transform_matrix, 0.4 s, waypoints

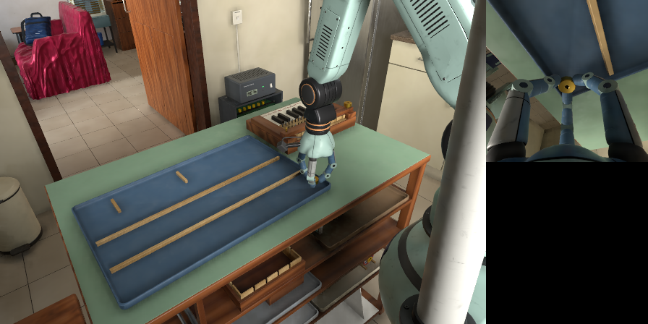R 362 -24 859, 0 0 -100, 56 -83 0, 21, tips 0 -19 145, 17 9 146, -15 9 146. Base. Camera -159 542 1415, 70 -46 -55, -57 -82 -5
matrix: 0.831 0.556 -0.002 0.362 0.556 -0.831 -0.001 -0.024 -0.002 0.000 -1.000 0.859; gripper: 0.021; thumb: 0.000 -0.019 0.145; index: 0.017 0.009 0.146; middle: -0.015 0.009 0.146
base: 0.000 0.000 0.000

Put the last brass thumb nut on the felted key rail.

matrix: 0.437 0.899 -0.001 0.382 0.899 -0.437 0.002 -0.031 0.001 -0.002 -1.000 0.918; gripper: 0.007; thumb: 0.000 -0.004 0.138; index: -0.005 -0.003 0.133; middle: 0.005 -0.003 0.133
base: 0.000 0.001 0.000
